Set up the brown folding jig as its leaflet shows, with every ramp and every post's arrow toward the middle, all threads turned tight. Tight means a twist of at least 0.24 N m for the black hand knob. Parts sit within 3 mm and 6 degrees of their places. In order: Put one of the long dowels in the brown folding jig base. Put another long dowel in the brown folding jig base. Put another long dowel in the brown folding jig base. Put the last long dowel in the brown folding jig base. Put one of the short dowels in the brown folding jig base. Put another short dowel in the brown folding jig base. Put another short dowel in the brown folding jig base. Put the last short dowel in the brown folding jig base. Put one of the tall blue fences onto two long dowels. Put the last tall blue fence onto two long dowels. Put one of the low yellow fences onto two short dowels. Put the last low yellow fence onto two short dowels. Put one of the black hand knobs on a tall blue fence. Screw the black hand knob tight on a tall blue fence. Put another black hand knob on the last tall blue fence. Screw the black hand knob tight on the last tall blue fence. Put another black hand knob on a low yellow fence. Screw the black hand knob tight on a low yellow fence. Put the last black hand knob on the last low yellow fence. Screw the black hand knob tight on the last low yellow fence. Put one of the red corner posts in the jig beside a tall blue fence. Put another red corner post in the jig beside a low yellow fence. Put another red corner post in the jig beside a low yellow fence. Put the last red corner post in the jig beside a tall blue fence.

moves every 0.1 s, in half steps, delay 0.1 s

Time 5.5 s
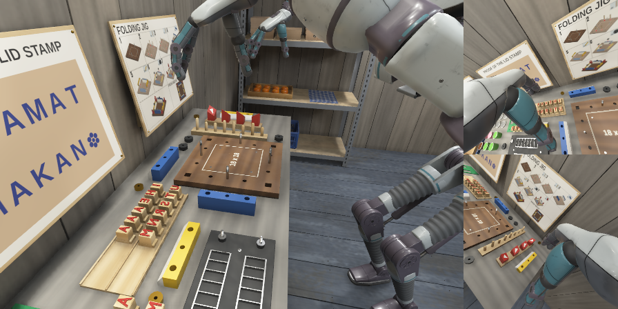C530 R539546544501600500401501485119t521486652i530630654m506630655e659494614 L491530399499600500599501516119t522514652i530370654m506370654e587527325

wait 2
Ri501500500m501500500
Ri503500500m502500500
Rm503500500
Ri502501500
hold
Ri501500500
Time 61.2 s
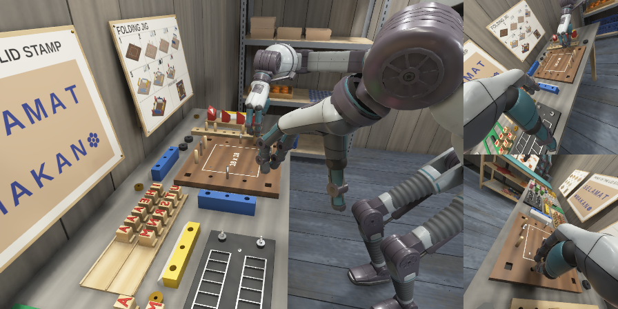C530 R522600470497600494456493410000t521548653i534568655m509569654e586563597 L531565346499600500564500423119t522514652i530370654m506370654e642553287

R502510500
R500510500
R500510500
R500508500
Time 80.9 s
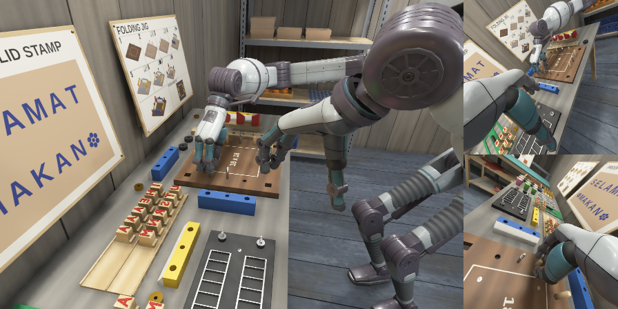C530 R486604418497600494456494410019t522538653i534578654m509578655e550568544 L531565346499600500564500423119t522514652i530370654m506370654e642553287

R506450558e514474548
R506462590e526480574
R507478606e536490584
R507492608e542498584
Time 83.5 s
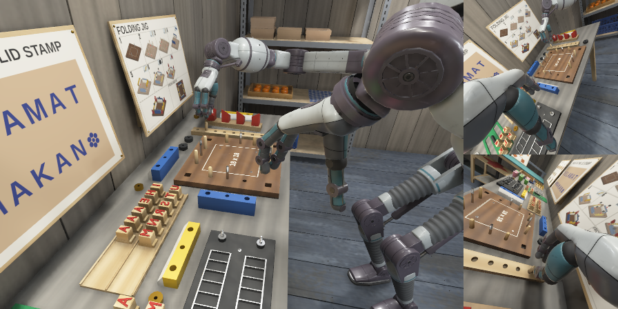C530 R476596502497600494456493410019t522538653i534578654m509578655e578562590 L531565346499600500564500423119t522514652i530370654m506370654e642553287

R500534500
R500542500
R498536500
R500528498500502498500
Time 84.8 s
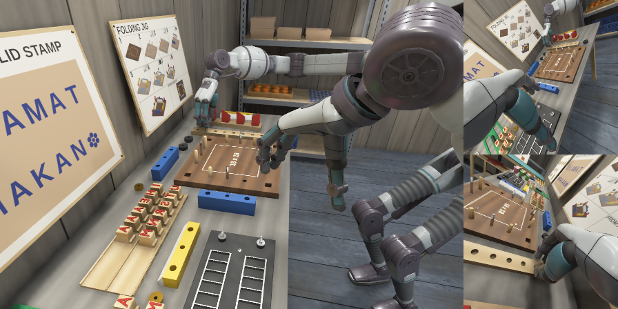C530 R476606502498600494456494411015t522540654i534576654m509575655e579566590 L531565346499600500564500423119t522514652i530370654m506370654e642553287

Ri500496500m500495500
Rt500505500i500495500m500495500
Rt500505500i500495500m500494500
Rt500501500i500497500
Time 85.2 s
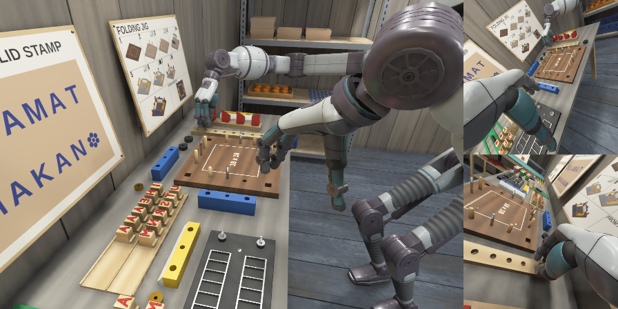C530 R476606502498600494456494411004t521545654i534570655m509569655e579566590 L531565346499600500564500423119t522514652i530370654m506370654e642553287

Rt500504499i499499499m500499499
Rt501507497i499498498m500499498
R500490500t501505498i499499499m500500499e500490502
R500470500t500505498i499496499m500497499e498482502
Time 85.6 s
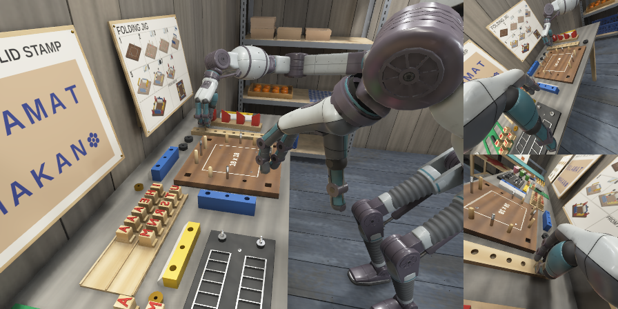C530 R476606502498600494456494411001t521547653i534570654m509567655e579566590 L531565346499600500564500423119t522514652i530370654m506370654e642553287

R506452486t500505499
R516444464
R526452438
R534470416
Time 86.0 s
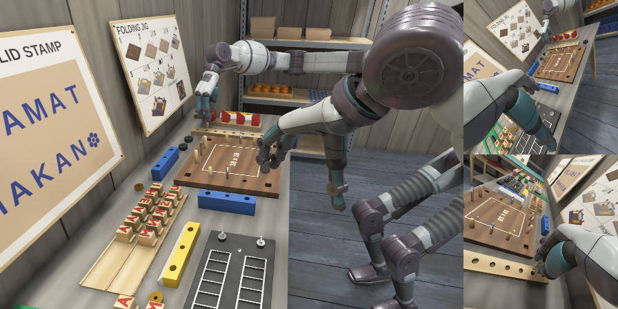C530 R477597498498600494456493411000t521547653i534569655m509566654e578563590 L531565346499600500564500423119t522514652i530370654m506370654e642553287

R538488406e478494478
R541496402t501507498e476498474
R543498402e474500470
R542502402e472502466
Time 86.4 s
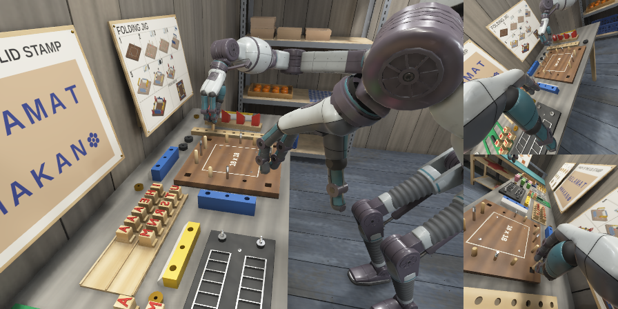C530 R485593479497600494456494411000t521547653i534569655m509566655e573562585 L531565346499600500564500423119t522514652i530370654m506370654e642553287

R541500402e468502460
R540500402e468504458
R540500402e468504456
R540500402e466504450
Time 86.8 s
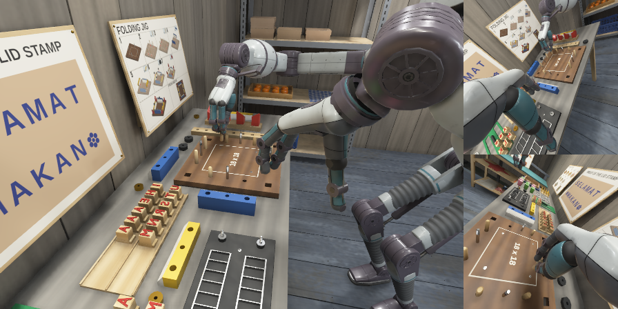C530 R494593457498600495455494411000t521547653i534569655m509566655e566562576 L531565346499600500564500423119t522514652i530370654m506370654e642553287

R542500402e466504446
R540498402e466502444
R540500402e466502440
R540506404e468504436
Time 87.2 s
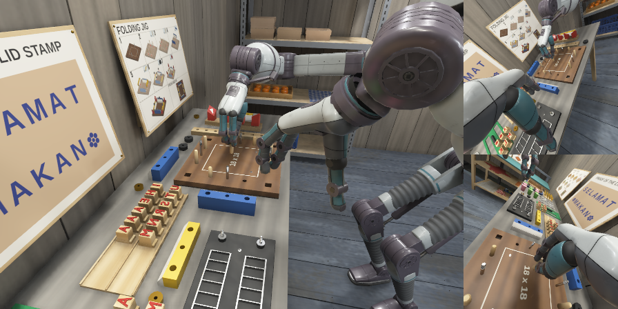C530 R502593435498600494455494411000t521547653i534569655m509566655e558563564 L531565346499600500564500423119t522514652i530370654m506370654e642553287

R536512414
R530518428
R522526450
R510528474
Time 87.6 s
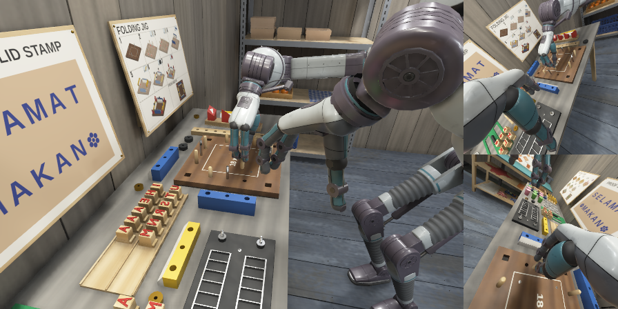C530 R510596416497600495455494411000t521547653i534569655m509566655e552564551 L531565345499600500564500423119t522514652i530370654m506370654e643553287

R504520492
R502508498
R500502500
hold
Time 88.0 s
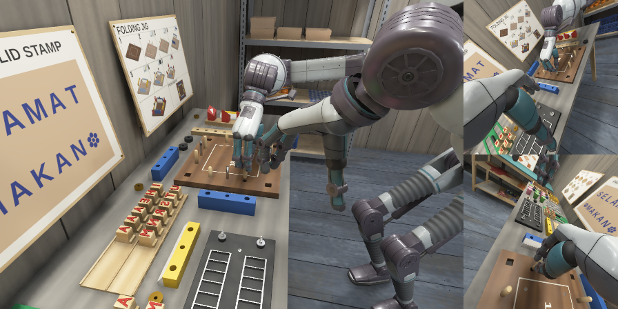C530 R511600413497600494455494411000t521547653i534569655m509566655e552567549 L531565346499600500564500423119t522514652i530370654m506370654e642553287

R500500500
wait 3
R500502500
R500506500
R500510502
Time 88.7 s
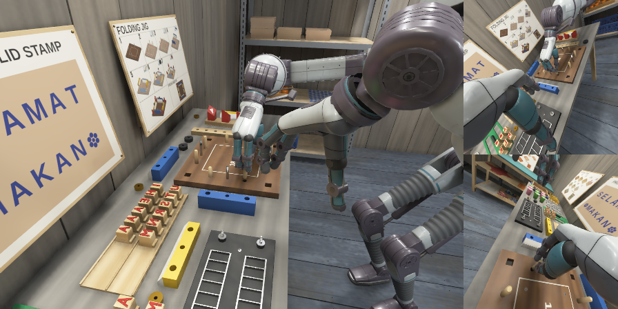C530 R511600413497600494456494411000t521547653i534569655m509566655e552567549 L531565346499600500564500423119t522514652i530370654m506370654e643553287

R500510502
R500508500
R500508498
R500510500
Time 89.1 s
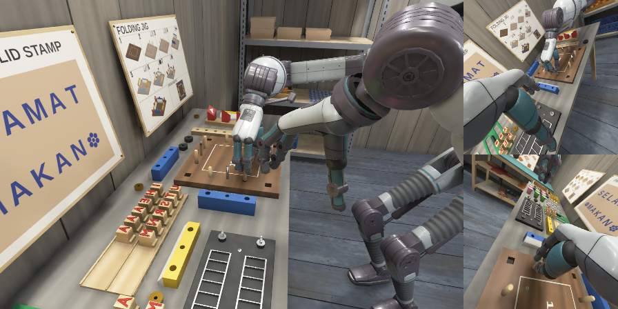C530 R511602413497600494456494411000t521547653i534569655m509566655e552568549 L531565346499600500564500423119t522514652i530370654m506370654e643553287

R500510500
R500510500
R500510500
R500510500e500498502
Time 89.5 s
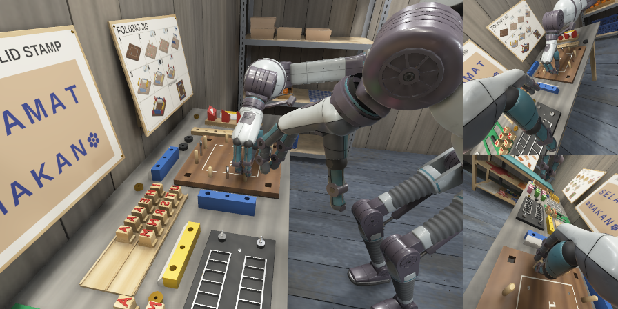C530 R511605413497600494456494411000t521547653i534569655m509566655e552569549 L531565346499600500564500423119t522514652i530370654m506370654e643553287

R500510500
hold
R500504500
hold
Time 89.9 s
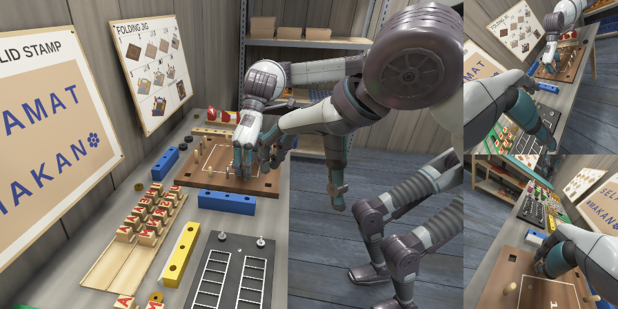C530 R511606413497600494456494411000t521547653i534569655m509566655e552569549 L531565346499600500564500423119t522514652i530370654m506370654e643553287

hold
hold
hold
Le508480496
Le514466494
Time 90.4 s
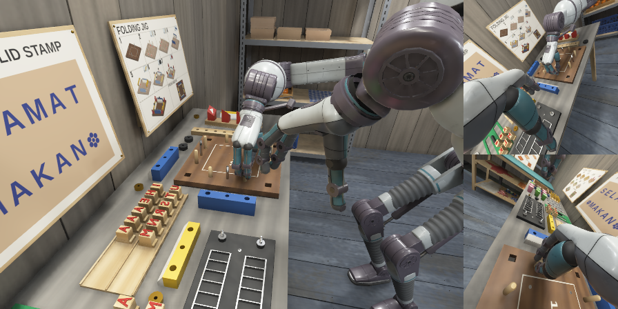C530 R511606413497600494456494411000t521547653i534569655m509566655e552570549 L531565346499600500564500423119t522514652i530370654m506370654e643553287

Le510466496
Le512470496
Le512468496
Le508468498
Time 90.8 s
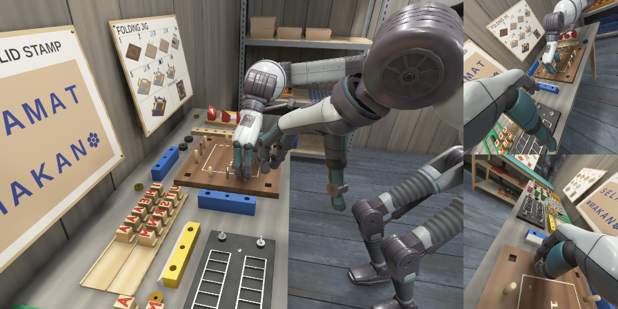C530 R511606413497600494456494411000t521547653i534569655m509566654e552570549 L531565346500600500564500423119t522514652i530370654m506370654e645546286

Le508474498
Le510472498
Le510474498
L500498500e508472498
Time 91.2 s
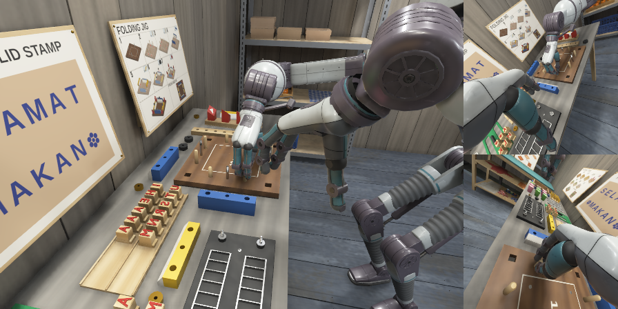C530 R511606413497600494456494411000t521547653i534569655m509566654e552570549 L531565346500600500564500423119t522514652i530370654m506370654e647540285

Re500502498 Le506472500
Le508470502
Le506472502
Le506472502
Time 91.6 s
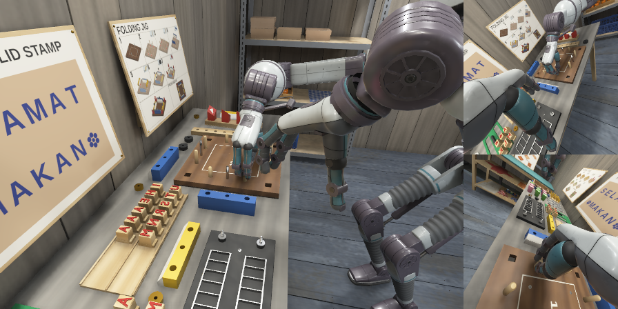C530 R511606413497600494456494411000t521547653i534569655m509566654e552570549 L531565346500600500564500423119t522514652i530370654m506370654e648533285

Le506474502
Le508472502
Le506476502
Le504470504
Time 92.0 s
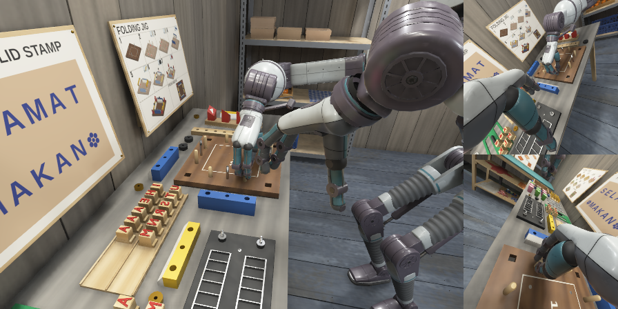C530 R511606413497600494456494411000t521547653i534569655m509566654e552570549 L531565346499600500564500423119t522514652i530370654m506370654e650527286

R500500500 Le506470504
Le506472504
Le502470506
Le504468506
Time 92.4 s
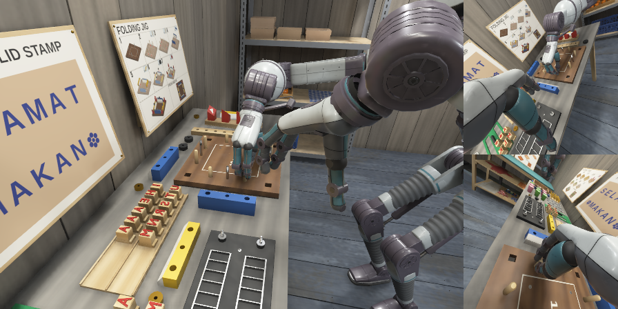C530 R511606413497600494456494411000t521547653i534569655m509566654e552570549 L531565345499600500564500423119t522514652i530370654m506370654e651521287

L500500502e506468506
Le502474506
hold
hold
